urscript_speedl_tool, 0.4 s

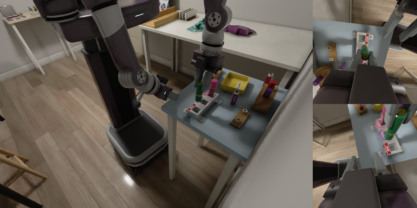R 29 418 500, 52 71 47, 66 2 -76, 51. L 142 371 483, -12 98 -12, -66 1 75, 24. Base. Camera 490, -5 68 73, 100 7 0

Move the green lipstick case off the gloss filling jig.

speedl(in_tool([0.001, -0.001, 0.000, 0.00, 0.00, 0.00]), a=5) # right
rq_move(116) # right
speedl(in_tool([-0.017, 0.181, 0.057, 0.00, 0.00, 0.00]), a=5) # left
rq_move(254) # left
set_base([0.000, 0.000, 0.000])
